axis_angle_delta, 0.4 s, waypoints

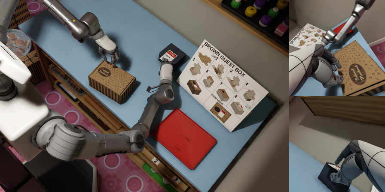R 824 -110 883, 60 53 -61, 53 31 79, 16, tips 15 28 134, 17 73 136, 7 47 80, -11 44 72. L 586 78 963, 0 -4 -100, -26 96 -4, 20, tips 15 -32 135, 25 -69 136, 6 -69 136, -11 -69 132. Base. Camera -54 -621 2213, 42 29 -86, 67 -74 8

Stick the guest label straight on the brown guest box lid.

right position: 2.7 1.1 -0.3; rotation: -0.66 0.58 -0.48 0.2; gripper: 1.6; thumb: 0.0 0.0 0.0; index: -0.1 0.0 0.0; middle: 0.0 0.0 0.0; ring: 0.0 0.0 0.0
left position: 0.0 0.0 0.0; rotation: -0.65 0.74 -0.18 0.1; gripper: 2.0; thumb: 0.0 0.0 -0.1; index: 0.0 0.0 -0.1; middle: 0.0 0.0 0.0; ring: 0.0 0.0 0.0
base: 0.0 0.0 0.0
